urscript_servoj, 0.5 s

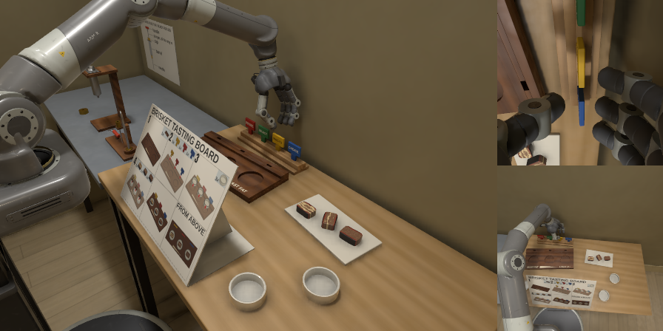R joints -18 59 -30 61 -9 74 -16, 782 -32 148, 4 -27 -96, 99 -12 7, 29, tips 0 -27 176, 30 25 178, 0 25 178, -30 25 178. Torso joints 835. Base. Camera 34 -770 651, 54 65 -54, 76 -65 -1
servoj([-0.3170, 1.0355, -0.5260, 1.0562, -0.1609, 1.2851, -0.2848])
rq_move(207)
set_thumb([0.000, -0.027, 0.176])
set_index([0.030, 0.025, 0.178])
set_middle([0.000, 0.025, 0.178])
set_ring([-0.030, 0.025, 0.178])
set_torso([0.835])
set_base([0.000, 0.000, 0.0000])

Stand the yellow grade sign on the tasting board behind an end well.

servoj([-0.2897, 1.1180, -0.4933, 0.9552, -0.1635, 1.2939, -0.3267])
set_thumb([0.000, -0.028, 0.175])
set_index([0.030, 0.025, 0.179])
set_middle([0.000, 0.025, 0.179])
set_ring([-0.030, 0.025, 0.179])
set_base([0.000, 0.000, -0.0001])
